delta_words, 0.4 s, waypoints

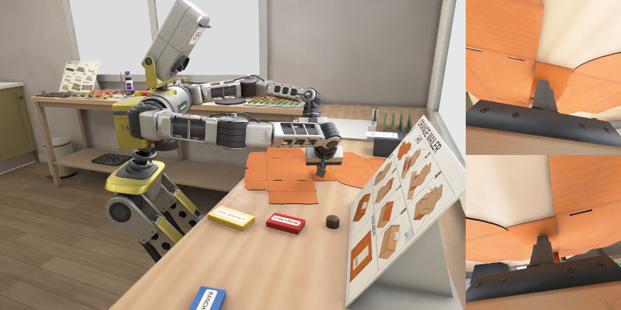R 281 442 1073, 8 78 62, -99 1 11, 0. L 292 419 1244, -4 90 -44, 100 0 -10, 0. Base. Camera 466, -1 33 94, 100 4 0

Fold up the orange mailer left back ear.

R left 1 down 11 away 3 tipnear 1 tipleft 1 open 1 L right 3 down 27 near 23 tipnear 12 tipleft 1 B500500500
